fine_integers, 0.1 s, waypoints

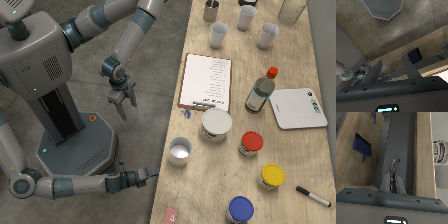R 739 179 53, 32 88 -35, 33 24 91, 13. L 473 188 235, 16 5 -99, -33 95 -1, 70. Camera 1031 -157 1271, -36 39 -85, 68 73 4
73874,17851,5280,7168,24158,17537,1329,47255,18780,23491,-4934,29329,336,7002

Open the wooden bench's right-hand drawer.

71592,16007,5261,7144,24287,17406,8,47182,18642,23557,-4908,29312,370,7002
